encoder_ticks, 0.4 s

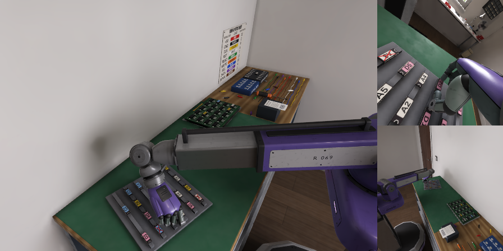R joints -17 82 194 28 -107 -134, 587 245 27, 2 4 -100, -89 46 0, 12, tips 17 25 104, 18 69 105, 7 34 81, -8 30 73, -18 31 66. Torso joints 674. Base. Camera 393 607 654, 30 -78 -55, -93 -37 2
1852,2982,194,2367,831,522,12,17,25,104,18,69,105,7,34,81,-8,30,73,-18,31,66,674,0,0,2048

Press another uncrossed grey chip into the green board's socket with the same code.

1961,2992,144,2433,918,704,0,18,34,101,19,59,101,7,34,76,-8,30,68,-17,31,62,674,0,0,2048
